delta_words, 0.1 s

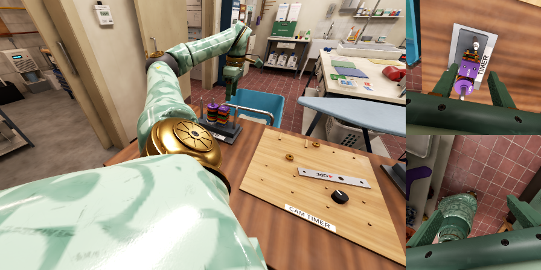R 390 302 -323, 0 100 0, 12 0 -99, 110. L 119 268 610, 0 100 0, -49 0 -87, 53. Base. Head 83 38. Camera 477, 0 62 78, 100 0 0

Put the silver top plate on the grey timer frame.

R right 1 tipaway 0 L right 49 up 3 near 38 ccw 2 open 1 B500500500 E500500
